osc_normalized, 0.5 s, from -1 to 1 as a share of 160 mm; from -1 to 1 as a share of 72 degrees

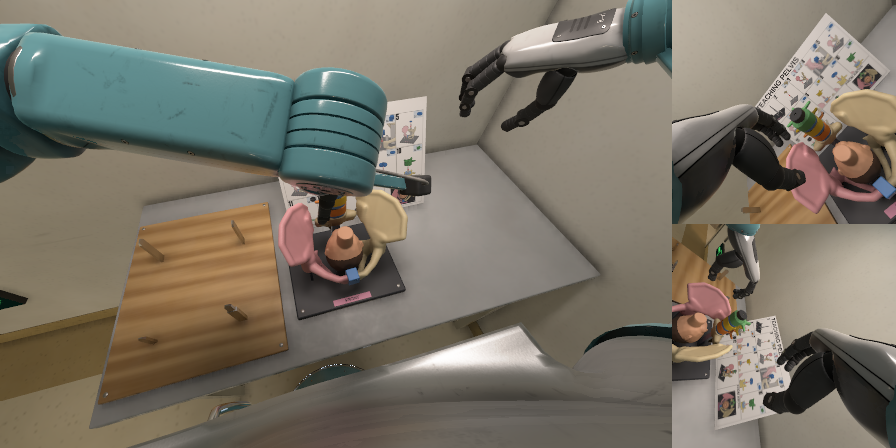R 405 -320 383, 33 -7 -94, 68 72 18, 46, tips 15 16 124, 24 77 125, 6 78 125. L 393 -58 282, 5 10 -99, -100 8 -4, 50, tips 15 -14 124, 24 -79 126, 6 -79 125. Base. Head -15 55. Camera 142 -19 578, 55 -15 -82, -26 -97 0

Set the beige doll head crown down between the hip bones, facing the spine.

[0.000, 0.000, 0.000, 0.000, 0.000, 0.000, 0.03, 0.000, 0.000, 0.000, 0.000, 0.000, 0.000, 0.000, 0.000, 0.000, 0.161, 0.274, 0.213, 0.031, -0.033, -0.277, -0.04, 0.000, 0.000, 0.000, 0.000, 0.000, 0.000, 0.000, 0.000, 0.000, 0.000, 0.000, 0.000, 0.000, 0.000]
